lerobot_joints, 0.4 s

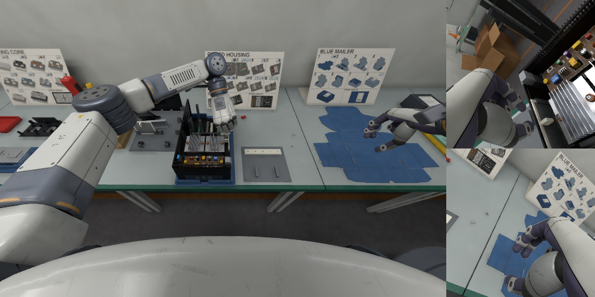R joints 135 108 -114 132 74 -81 30, 390 -429 278, 1 -1 -100, 100 -9 1, 33, tips 15 23 124, 24 71 126, 7 71 125, -10 40 66, -21 39 59. L joints 83 11 -85 64 123 -101 -127, 510 -10 179, -2 -28 -96, 100 4 -3, 7, tips 15 -31 125, 15 -62 125, 6 -43 74, -10 -40 66, -21 -39 59. Torso joints 678. Base. Head 0 54. Camera 123 0 613, 58 0 -81, 0 -100 0
{"right_j1.pos": 135.2, "right_j2.pos": 107.8, "right_j3.pos": -113.9, "right_j4.pos": 132.2, "right_j5.pos": 74.1, "right_j6.pos": -81.1, "right_j7.pos": 30.3, "right_grip.pos": 35, "right_thumb_x.pos": 14.9, "right_thumb_y.pos": 22.7, "right_thumb_z.pos": 124.5, "right_index_x.pos": 23.9, "right_index_y.pos": 70.6, "right_index_z.pos": 125.6, "right_middle_x.pos": 6.6, "right_middle_y.pos": 71.1, "right_middle_z.pos": 125.1, "right_ring_x.pos": -10.0, "right_ring_y.pos": 39.9, "right_ring_z.pos": 65.7, "right_little_x.pos": -21.3, "right_little_y.pos": 39.0, "right_little_z.pos": 59.1, "left_j1.pos": 82.9, "left_j2.pos": 11.5, "left_j3.pos": -85.4, "left_j4.pos": 63.5, "left_j5.pos": 122.6, "left_j6.pos": -100.5, "left_j7.pos": -127.3, "left_grip.pos": 7, "left_thumb_x.pos": 15.0, "left_thumb_y.pos": -30.9, "left_thumb_z.pos": 124.6, "left_index_x.pos": 15.3, "left_index_y.pos": -62.1, "left_index_z.pos": 125.4, "left_middle_x.pos": 6.3, "left_middle_y.pos": -43.1, "left_middle_z.pos": 74.3, "left_ring_x.pos": -9.7, "left_ring_y.pos": -40.4, "left_ring_z.pos": 65.7, "left_little_x.pos": -21.4, "left_little_y.pos": -38.6, "left_little_z.pos": 59.1, "t1.pos": 677.8, "forward.pos": 0.0, "left.pos": 0.0, "turn_left.pos": 0.0, "pan.pos": 0.1, "tilt.pos": 54.4}

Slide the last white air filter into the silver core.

{"right_j1.pos": 135.3, "right_j2.pos": 106.9, "right_j3.pos": -113.8, "right_j4.pos": 133.0, "right_j5.pos": 73.9, "right_j6.pos": -81.6, "right_j7.pos": 31.7, "right_grip.pos": 35, "right_thumb_x.pos": 14.9, "right_thumb_y.pos": 22.8, "right_thumb_z.pos": 124.5, "right_index_x.pos": 23.9, "right_index_y.pos": 70.5, "right_index_z.pos": 125.6, "right_middle_x.pos": 6.6, "right_middle_y.pos": 71.0, "right_middle_z.pos": 125.1, "right_ring_x.pos": -10.1, "right_ring_y.pos": 39.8, "right_ring_z.pos": 65.6, "right_little_x.pos": -21.0, "right_little_y.pos": 39.0, "right_little_z.pos": 59.2, "left_j1.pos": 82.8, "left_j2.pos": 12.4, "left_j3.pos": -85.3, "left_j4.pos": 64.3, "left_j5.pos": 122.7, "left_j6.pos": -100.5, "left_j7.pos": -127.6, "left_grip.pos": 7, "left_thumb_x.pos": 14.9, "left_thumb_y.pos": -31.1, "left_thumb_z.pos": 124.6, "left_index_x.pos": 15.2, "left_index_y.pos": -61.9, "left_index_z.pos": 125.3, "left_middle_x.pos": 6.2, "left_middle_y.pos": -43.2, "left_middle_z.pos": 74.5, "left_ring_x.pos": -9.8, "left_ring_y.pos": -40.5, "left_ring_z.pos": 65.4, "left_little_x.pos": -21.2, "left_little_y.pos": -38.7, "left_little_z.pos": 59.2, "t1.pos": 677.8, "forward.pos": 0.0, "left.pos": 24.7, "turn_left.pos": -0.1, "pan.pos": 0.0, "tilt.pos": 54.3}
